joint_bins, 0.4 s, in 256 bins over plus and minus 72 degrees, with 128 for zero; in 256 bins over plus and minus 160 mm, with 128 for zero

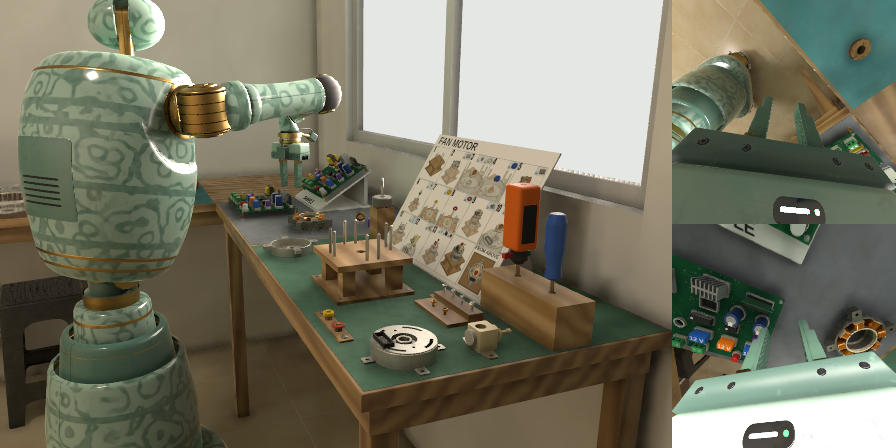R joints 109 26 -106 85 -110 93 35, 564 -128 98, 0 1 -100, -9 -100 -1, 40. L joints 91 60 -83 123 120 -111 -1, 434 254 95, 0 0 -100, 99 -17 0, 32. Torso joints 237. Base. Camera -822 -1104 389, 84 49 -24, 51 -86 -1

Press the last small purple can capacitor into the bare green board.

131 151 121 137 129 123 83 92 128 128 128 128 128 128 128 73 128 128 128 128
